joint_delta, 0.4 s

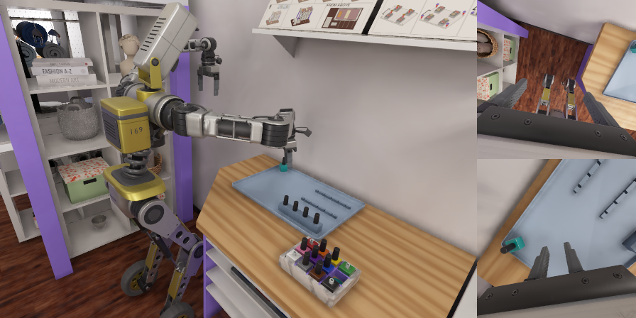R joints 93 66 -98 100 -99 82 -107, 466 -368 106, 13 -11 -99, -62 -78 1, 30. L joints 128 30 -98 97 -57 97 -113, 391 100 335, 0 0 -100, 0 -100 0, 110. Torso joints 380. Base. Camera -452 -981 628, 64 64 -43, 72 -69 5

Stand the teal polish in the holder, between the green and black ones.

R492338498374501467430500 L501500501497502502499500 T498 B500500500
